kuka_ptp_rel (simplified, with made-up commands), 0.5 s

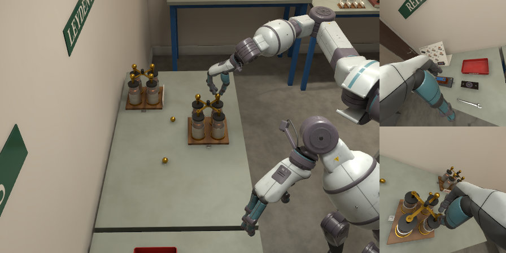R joints 113 128 -80 130 61 -75 71, 331 -727 207, 0 0 -100, 43 -90 0, 10, tips 21 42 153, 30 71 155, 6 74 154. L joints 113 16 -49 97 46 -114 55, 777 -31 401, 0 0 -100, -100 0 0, 119, tips 22 14 152, 30 -130 154, 6 -130 154. Torso joints 384. Base. Camera 1322 352 1243, -46 -60 -65, -79 62 -1

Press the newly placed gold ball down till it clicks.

R: PTP_REL {A1 -0.30, A2 -0.05, A3 -1.51, A4 0.04, A5 -1.17, A6 1.19, A7 0.84}
R: GRIP(0.0)
R: SET_thumb({thumb_x 0.2, thumb_y 5.6, thumb_z 0.0})
R: SET_index({index_x 0.0, index_y -4.2, index_z -0.8})
R: SET_middle({middle_x 0.0, middle_y -7.1, middle_z 0.1})
L: PTP_REL {A1 0.01, A2 -0.06, A3 -0.04, A4 -0.09, A5 -0.03, A6 0.03, A7 -0.01}
